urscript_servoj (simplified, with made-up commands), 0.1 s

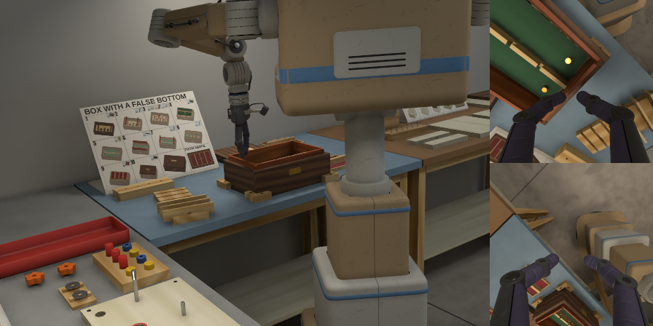R joints 116 34 -115 133 -69 9 15, 291 -236 1073, 0 0 -100, -99 16 0, 34, tips 0 -25 146, 0 25 147. L joints 88 50 -113 125 -69 -16 146, 282 299 952, 1 -2 -100, -96 28 -2, 14, tips 0 15 145, 0 -15 146. Torso joints 633. Base. Camera -1376 326 1381, 96 -2 -27, -4 -100 -7
right: servoj([2.0278, 0.6019, -2.0123, 2.3242, -1.1972, 0.1507, 0.2606])
right: rq_move(186)
right: set_thumb([0.000, -0.025, 0.146])
right: set_index([0.000, 0.025, 0.147])
left: servoj([1.5411, 0.8723, -1.9732, 2.1897, -1.2005, -0.2715, 2.5542])
left: rq_move(227)
left: set_thumb([0.000, 0.015, 0.145])
left: set_index([0.000, -0.015, 0.146])
set_torso([0.633])
set_base([0.000, 0.000, 0.0000])

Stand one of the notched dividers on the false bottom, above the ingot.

right: servoj([2.0297, 0.6009, -2.0114, 2.3240, -1.1982, 0.1529, 0.2614])
right: set_thumb([0.000, -0.026, 0.147])
right: set_index([0.000, 0.026, 0.147])
left: servoj([1.5716, 1.0673, -2.0359, 2.2769, -1.1851, -0.3027, 2.5907])
set_base([0.000, 0.000, -0.0003])
